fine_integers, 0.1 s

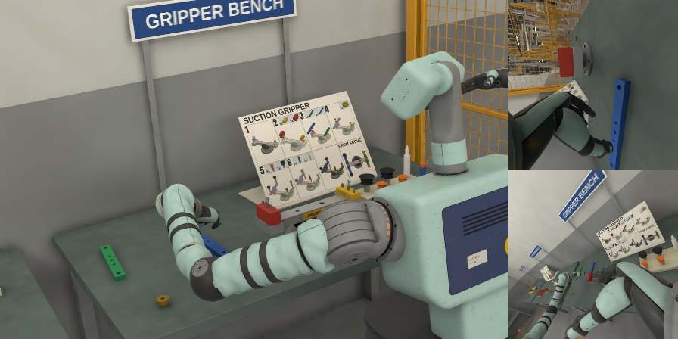R 286 -291 411, -19 97 -12, 93 14 -34, 81, tips 13 -10 103, 18 89 104, 3 89 105. L 651 276 72, 66 -6 -75, 10 100 0, 32, tips 12 -9 105, 13 -70 106, 5 -36 62. Base. Camera -847 917 845, 82 -44 -36, -50 -87 -7
28646,-29102,41130,-13263,-11412,-7652,8060,1266,-1033,10331,1781,8901,10427,342,8949,10526,65144,27629,7221,1159,24094,-440,3172,1248,-871,10467,1282,-6955,10561,527,-3650,6232,0,0,0

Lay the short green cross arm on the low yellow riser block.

28740,-28949,41140,-13296,-11430,-7632,8060,1259,-1023,10334,1785,8896,10429,337,8945,10527,65186,27731,7168,1155,24098,-450,3159,1193,-804,10463,1286,-6961,10559,529,-3661,6186,720,2514,-2
